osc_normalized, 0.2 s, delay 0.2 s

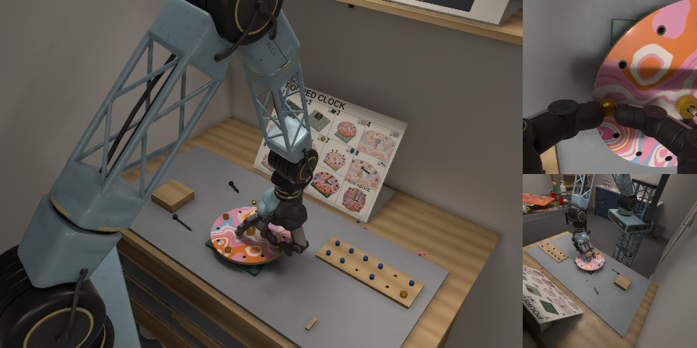R 551 251 924, -5 9 -99, -46 88 10, 9, tips 0 -18 159, 30 100 174, 0 14 161, -30 97 176. Camera 164 -516 1778, 32 74 -59, 92 -39 2

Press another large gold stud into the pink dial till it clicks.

[0.004, -0.005, -0.030, 0.000, 0.000, 0.000, 1.00, 0.000, 0.000, 0.000, 0.000, 0.000, 0.000, 0.000, 0.000, 0.000, 0.000, 0.000, 0.000]
